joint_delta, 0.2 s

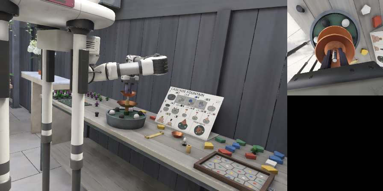R joints 50 102 -82 123 -76 90 0, 623 93 213, 0 0 -100, 96 -27 0, 23. Torso joints 690. Base. Camera -301 -890 446, 73 66 -17, 68 -72 11

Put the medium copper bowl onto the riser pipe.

R501486473509473483503494 B500500500
